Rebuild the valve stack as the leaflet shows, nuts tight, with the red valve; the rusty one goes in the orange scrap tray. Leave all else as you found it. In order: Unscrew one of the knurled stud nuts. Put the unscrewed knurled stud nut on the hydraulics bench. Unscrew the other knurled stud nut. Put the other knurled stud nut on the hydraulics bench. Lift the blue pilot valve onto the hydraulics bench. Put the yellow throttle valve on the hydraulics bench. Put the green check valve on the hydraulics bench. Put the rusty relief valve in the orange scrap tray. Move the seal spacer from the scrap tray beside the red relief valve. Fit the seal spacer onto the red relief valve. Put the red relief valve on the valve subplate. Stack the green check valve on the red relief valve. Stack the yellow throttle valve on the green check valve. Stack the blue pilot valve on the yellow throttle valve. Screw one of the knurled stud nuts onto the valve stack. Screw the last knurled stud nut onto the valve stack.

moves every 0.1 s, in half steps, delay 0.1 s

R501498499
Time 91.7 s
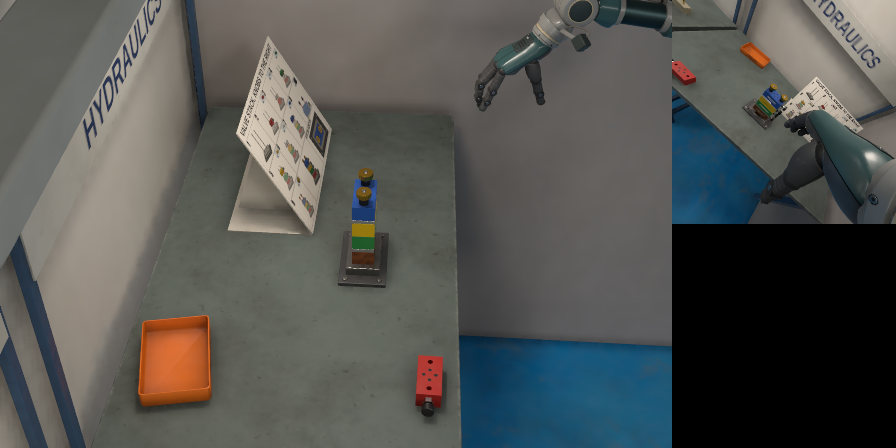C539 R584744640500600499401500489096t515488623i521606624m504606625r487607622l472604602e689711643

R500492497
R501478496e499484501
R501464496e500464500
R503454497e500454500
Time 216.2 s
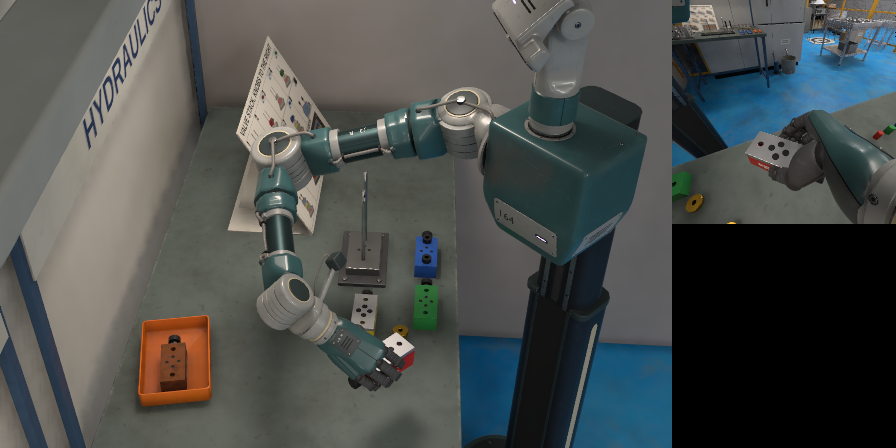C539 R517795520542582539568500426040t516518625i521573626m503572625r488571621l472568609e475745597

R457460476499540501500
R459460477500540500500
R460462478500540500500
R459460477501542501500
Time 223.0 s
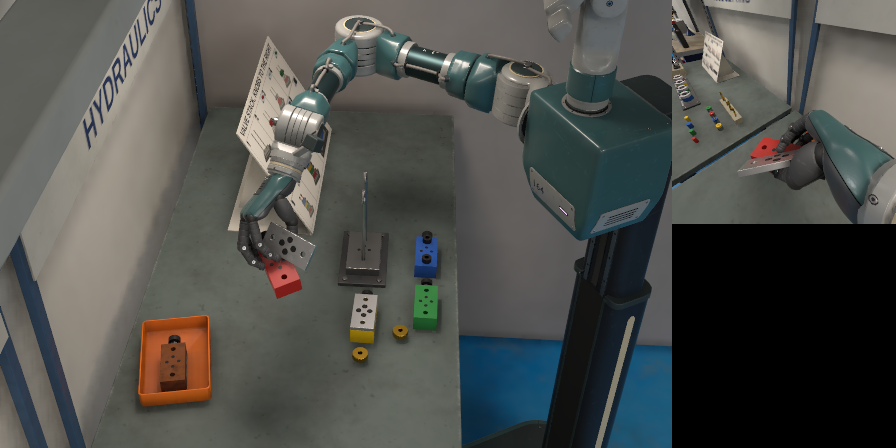C539 R473757544525582449410500456026t513523624i520550619m504577626r487574622l472572609e512721658

B494500488
Rt501540483i500497498m501478492r501493498 B495500491
B496500494
Rt502540483i500497499m501477491r501492498
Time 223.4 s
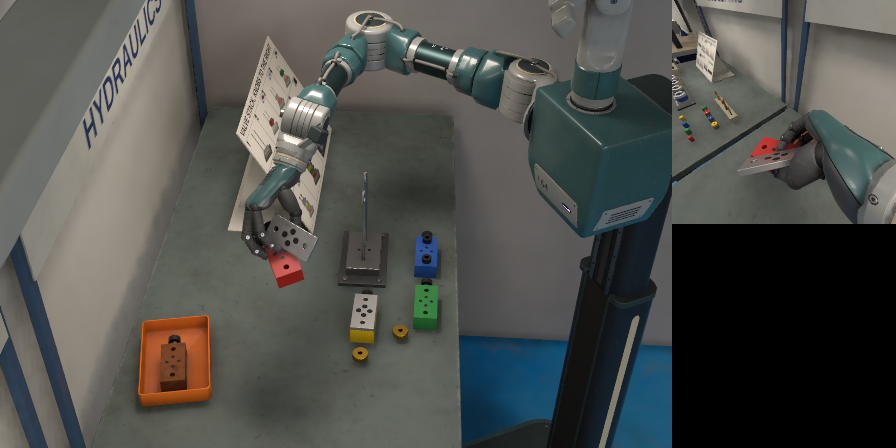C539 R475757550524582448409500459026t513523624i520552620m504577626r487574621l472572609e518721663

Ri500502502m501476491l501496500 B499500498
B499500498
Ri500499500 B497500495
B495500493
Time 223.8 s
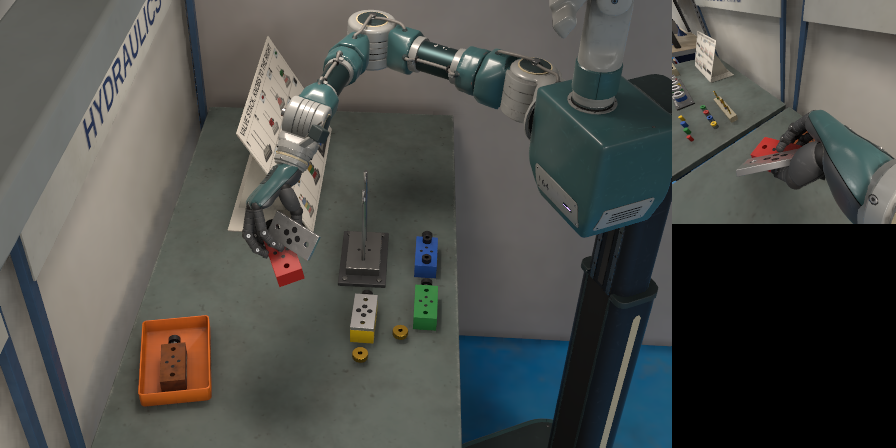C539 R475757551523582448408501460026t514524624i520553621m503577626r487574621l472572609e519721664

B494500490
B492500488
B491500485
B490500484
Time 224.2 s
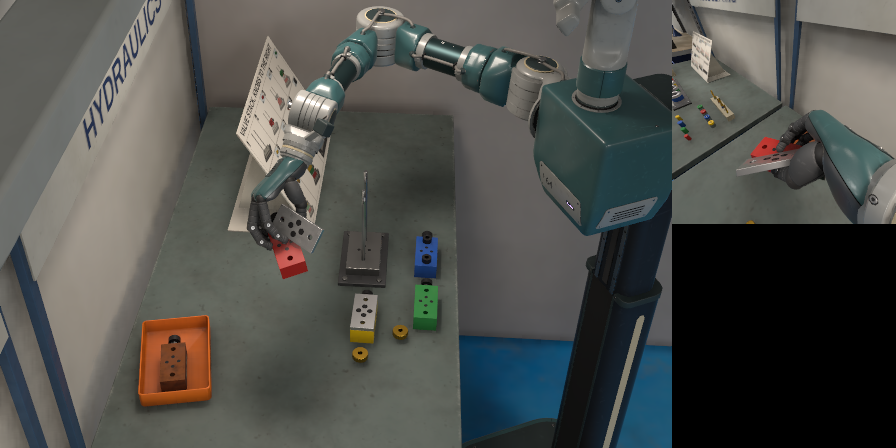C539 R477757558522582447407500463026t514523624i521552621m503577626r487574621l472571609e525721669

B490499483
B490499483
Ri500498499 B490500482
B490500482
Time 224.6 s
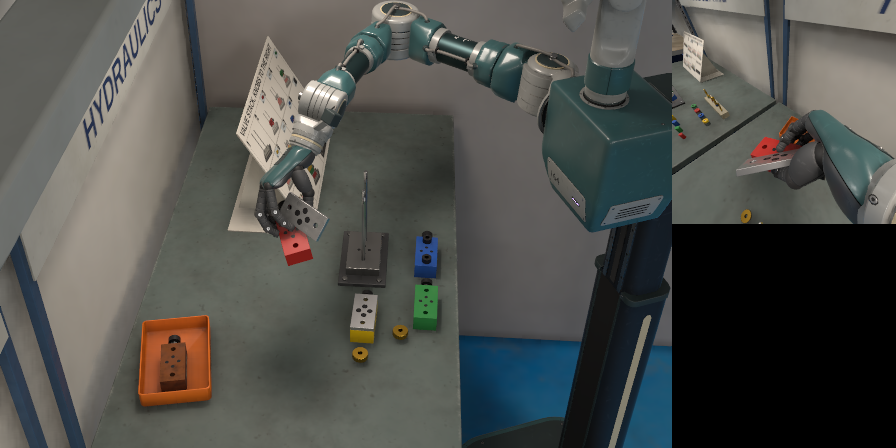C539 R479757566519582446405500467026t514523624i521552621m503577626r487574621l472571609e533721675

B489500483
B490500484
B491500485
B492500487
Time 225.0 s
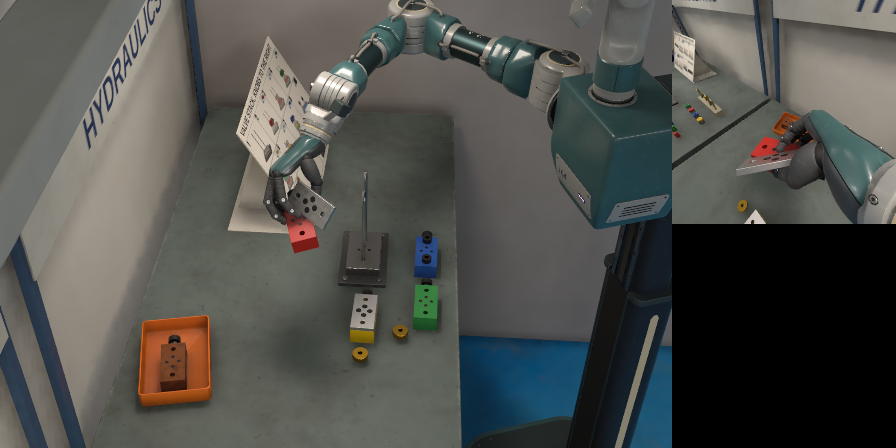C539 R482757573517582445404500471026t514524624i521552621m503577626r487574621l472571609e539721679

B493500489
B495500491
B497499494
B498500497
